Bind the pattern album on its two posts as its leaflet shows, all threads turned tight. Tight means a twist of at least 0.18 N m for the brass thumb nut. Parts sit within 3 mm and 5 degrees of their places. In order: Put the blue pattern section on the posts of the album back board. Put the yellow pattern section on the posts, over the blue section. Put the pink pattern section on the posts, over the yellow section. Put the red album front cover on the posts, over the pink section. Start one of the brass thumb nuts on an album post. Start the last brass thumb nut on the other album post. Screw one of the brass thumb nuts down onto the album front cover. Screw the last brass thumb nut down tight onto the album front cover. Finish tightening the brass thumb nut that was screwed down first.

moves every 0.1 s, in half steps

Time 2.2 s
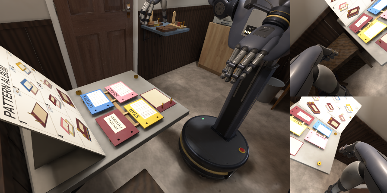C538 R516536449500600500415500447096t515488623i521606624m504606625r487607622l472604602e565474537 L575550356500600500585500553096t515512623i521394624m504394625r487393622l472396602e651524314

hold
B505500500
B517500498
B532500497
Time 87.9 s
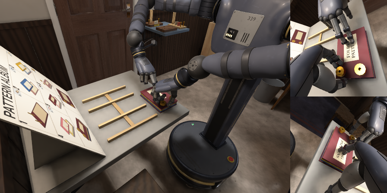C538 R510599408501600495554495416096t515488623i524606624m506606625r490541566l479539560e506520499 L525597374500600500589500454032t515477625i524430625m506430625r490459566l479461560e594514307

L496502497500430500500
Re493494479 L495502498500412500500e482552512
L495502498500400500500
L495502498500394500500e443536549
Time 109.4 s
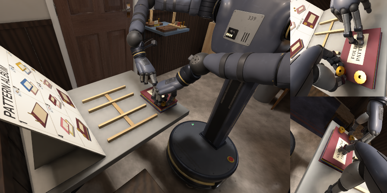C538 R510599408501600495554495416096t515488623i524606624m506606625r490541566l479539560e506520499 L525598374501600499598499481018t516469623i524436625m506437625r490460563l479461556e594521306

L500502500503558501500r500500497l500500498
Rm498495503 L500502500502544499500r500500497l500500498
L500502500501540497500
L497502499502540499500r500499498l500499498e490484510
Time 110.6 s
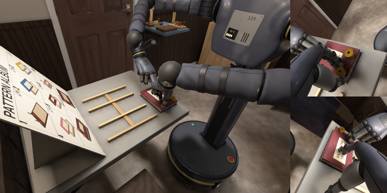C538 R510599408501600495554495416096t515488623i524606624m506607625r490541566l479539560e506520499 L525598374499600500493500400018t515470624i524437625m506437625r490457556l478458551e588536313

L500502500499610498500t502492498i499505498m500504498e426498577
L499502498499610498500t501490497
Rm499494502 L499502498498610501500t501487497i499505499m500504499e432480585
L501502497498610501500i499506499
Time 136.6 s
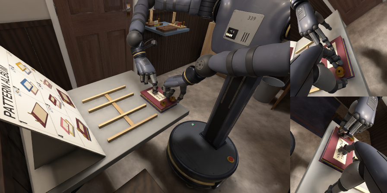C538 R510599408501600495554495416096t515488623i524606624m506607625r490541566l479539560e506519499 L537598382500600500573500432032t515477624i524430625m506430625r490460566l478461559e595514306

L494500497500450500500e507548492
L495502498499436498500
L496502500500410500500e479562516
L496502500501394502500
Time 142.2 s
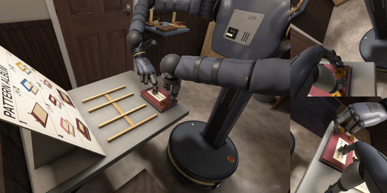C538 R510599407501600495554495416096t515488623i524606624m506606625r490541566l479539560e506520499 L537598382500600499478499402031t515477625i524431625m507431625r490459559l478460553e587531313

L496500497501396502500e554452453
L497500499503418501500l500500503
L497500499503442501500r500500502l500500502e513450491
L497502499500454500500r500500502
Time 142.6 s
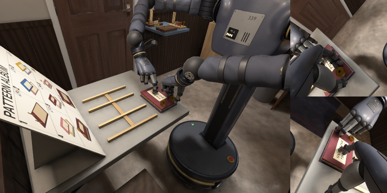C538 R510599407501600495554495416096t515488623i524606624m506606625r490541566l479539560e506520499 L536598382500600500540500408032t515477625i524430625m507430625r490460563l478460558e595521306

L496502500500456500500r500500502e491438509
L497502499500456500500r500500502l501500501
L499500498502454499500
L500502500502454499500
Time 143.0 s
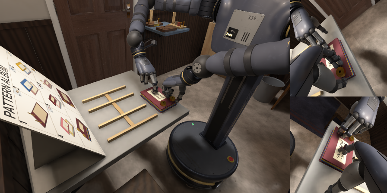C538 R510599408501600495554495416096t515488623i524606624m506607625r490541566l479539560e506520499 L537597382500600500567500426032t515477625i524430625m507430625r490460566l479461559e594511307

L497502499500454500500
L495500498500452500500e509544491
L495502498500444500500
L495504498499420498500
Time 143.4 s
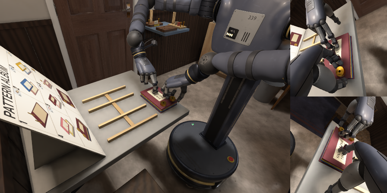C538 R510599407501600495554495416096t515488623i524606624m506606625r490541566l479539560e506520499 L537598382500600500590500456032t515477625i524430625m507430625r490460566l479461559e596521305

L495502498500400500500e466566530
L496500500501390502500
Rm500491502 L496500500500388500500e434552563
L497502499499390498500
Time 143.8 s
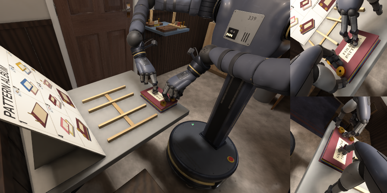C538 R510599407501600495554495416096t515488623i524606624m506606625r490541566l479539560e506520499 L537597382500600501597500523032t515477625i524430625m507430625r490460566l479461559e586534314

L497502499497404499500
L498502501497444499500e467524545
hold
Rm499490503
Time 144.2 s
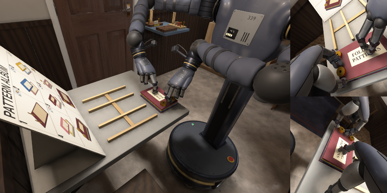C538 R510599407501600495554495416096t515488623i524606624m506607625r490541566l479539560e506520499 L536597382499600500571501571032t515477625i524430625m507430625r490460566l479461559e579540323

hold
Rm499490504 Lt500494500i500505500m500506500
Li500510500m500510500
Li500505500m500505500
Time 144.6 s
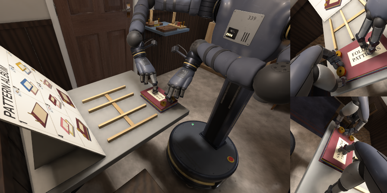C538 R510599407501600495554495416096t515488623i524606624m506607625r490541566l479539560e506520499 L537597382500600500571500571026t515474625i524432625m507433625r490460566l479461559e579540324

Lt499495500i500502500m499500500
Lt500498499i499502499m500502499
Lt500494498i499505499m500505499r500500499l500500499
L496504497500516500500t501489497i499508498m500508498r500500497l500500497
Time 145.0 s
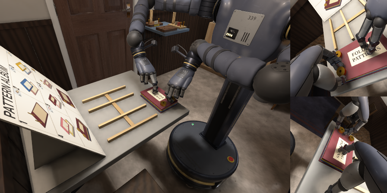C538 R510599408501600495554495416096t515488623i524606624m506607625r490541566l479539560e506520499 L536597382500600500572500570019t515470624i524436625m506436625r490460565l479461559e579540324

L496504497500556500500t501489497i499508498
L497502499501592497500t501488497r500500497e549454435
L499502498501608497500t501487496i499507498r500500497l501499498
L499504498502610499500t501486496m500506497l501499498e564448438
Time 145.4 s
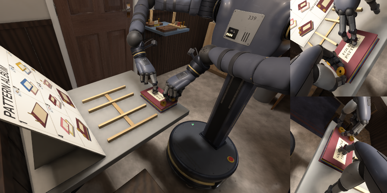C538 R510599407501600495554495416096t515488623i524606624m506606625r490541566l479539560e506520499 L536597382500600499598500519018t516470624i524437625m506437625r490460562l479460556e588532312

L500504500502610499500r500500497l501499498
L500504500502602499500r500499497l500500498e534434470
L499502498502578499500l500500498
L497502499502554499500
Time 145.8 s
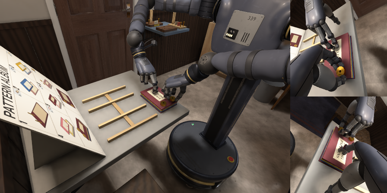C538 R510599407501600495554495416096t515488623i524606624m506606625r490541566l479539560e506520499 L536598382500600499584500445018t515470624i524437625m506437625r490459558l479460553e595519305

L498504501502544499500i498508498m500508498r500499498l500499498e485440515
Rm500491502 L500502500501542497500
L499502498501542497500e478446526
L497504499502540499500r500499499l500499499e494492506
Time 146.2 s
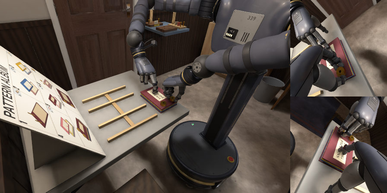C538 R510599408501600495554495416096t515488623i524606624m507607625r490541566l479539560e506520499 L536597382500600499562500422018t515470624i523437626m506437626r490458557l478459551e592506310

Rm499490503 L497504499500538500500e507538487
L499502498500540500500
L499504498501540497500e512576484
Re493492483 L499504498499540498500e506572490
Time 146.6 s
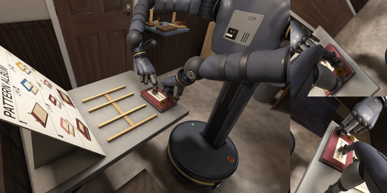C538 R510599407501600495554495416096t515488623i524606624m506607625r490541566l479539560e506520499 L536598382500600500538500407018t515471624i523437626m506438626r490458556l478458551e594517307

L499502498499552498500e499580503
L499504498499580498500
L499504498500602500500
L499504498500610500500
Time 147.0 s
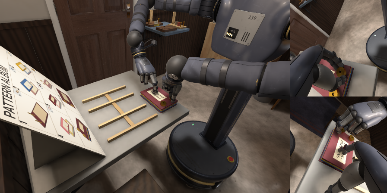C538 R510599407501600495554495416096t515488623i524606624m506607625r490541566l479539560e506519499 L536598382499600500476500403018t515471624i523437626m506437626r490458556l478458551e589531311

L499504498499612498500e429514570
L499504498499612498500
L499502498499610498500e435492578
L499502498500610500500e440478578
